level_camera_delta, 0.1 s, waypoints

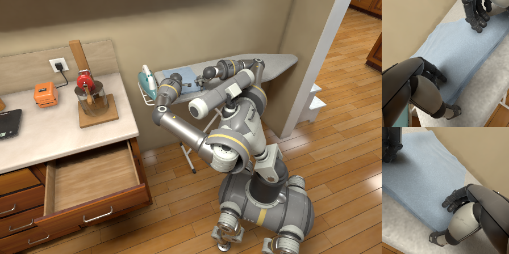R 54 874 1237, -3 100 6, -33 -7 94, 49, tips 13 8 105, 18 70 106, 3 70 105, -10 71 102, -24 72 92. L -78 874 1186, 0 100 8, 3 8 -100, 32, tips 12 -9 105, 12 -70 105, 5 -36 62, -8 -34 55, -18 -33 50. Camera 1768, 0 71 71, 100 0 0

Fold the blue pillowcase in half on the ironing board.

R500502500498499499467t500518500i500482500m500482500r500480500l500481500 L500502500499501500479t501485500i501517500m500500500r500500499l500500499
